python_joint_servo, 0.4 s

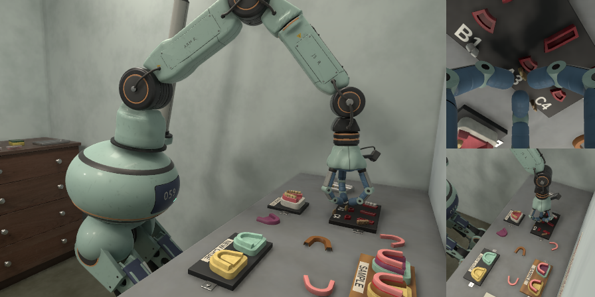R joints -2 37 94 -3 35 88, 526 10 757, 7 -3 -100, 12 -99 3, 16, tips 0 -16 133, 14 8 133, -14 8 133. Torso joints 186. Base. Camera 464 -772 1008, -32 93 -16, 95 33 2
arm.servo_j([-0.032, 0.647, 1.637, -0.061, 0.604, 1.530])
arm.gripper.move(0.016)
arm.move_thumb(0.000, -0.016, 0.133)
arm.move_index(0.014, 0.008, 0.133)
arm.move_middle(-0.014, 0.008, 0.133)
torso.move(0.186)
base.move(0.000, 0.000, 0.000)

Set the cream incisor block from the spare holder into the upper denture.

arm.servo_j([-0.031, 0.669, 1.636, -0.060, 0.583, 1.512])
